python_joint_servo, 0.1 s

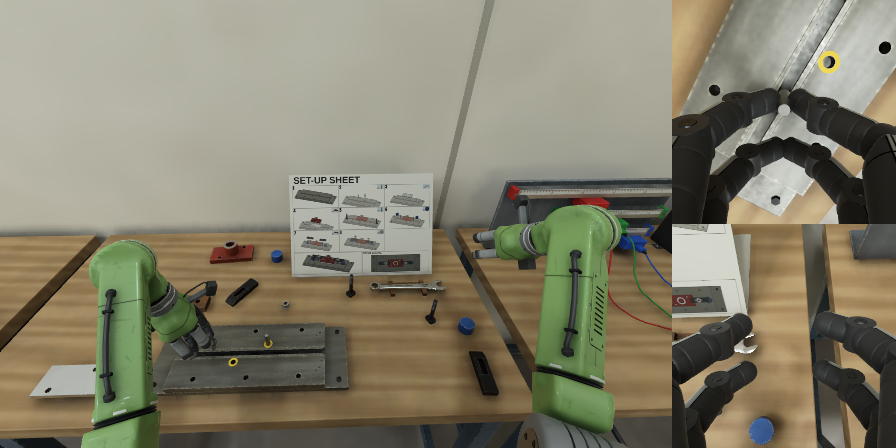R joints 24 -5 97 32 47 -97 99, 649 -373 208, 71 0 -71, 0 -100 0, 39, tips 18 -28 147, 18 28 147, -18 28 147, -18 -28 147. L joints 17 -17 93 44 79 -155 85, 500 272 86, 12 -17 -98, -87 -50 -1, 3, tips 18 9 146, 18 -10 146, -18 -5 145, -18 5 145. Torso joints 674. Base. Camera 121 -2 658, 81 -2 -58, -2 -100 0
right.servo_j([0.423, -0.095, 1.685, 0.555, 0.813, -1.694, 1.727])
right.gripper.move(0.039)
right.move_thumb(0.018, -0.028, 0.147)
right.move_index(0.018, 0.028, 0.147)
right.move_middle(-0.018, 0.028, 0.147)
right.move_ring(-0.018, -0.028, 0.147)
left.servo_j([0.296, -0.294, 1.620, 0.763, 1.381, -2.708, 1.483])
left.gripper.move(0.003)
left.move_thumb(0.018, 0.009, 0.146)
left.move_index(0.018, -0.010, 0.146)
left.move_middle(-0.018, -0.005, 0.145)
left.move_ring(-0.018, 0.005, 0.145)
torso.move(0.674)
base.move(0.000, 0.000, 0.000)

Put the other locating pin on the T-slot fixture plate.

right.servo_j([0.422, -0.093, 1.684, 0.555, 0.812, -1.694, 1.728])
right.gripper.move(0.040)
left.servo_j([0.257, -0.435, 1.675, 0.869, 1.458, -2.788, 1.600])
left.gripper.move(0.000)
left.move_thumb(0.018, -0.006, 0.139)
left.move_index(0.018, 0.013, 0.135)
left.move_middle(-0.018, 0.014, 0.135)
left.move_ring(-0.018, -0.014, 0.134)
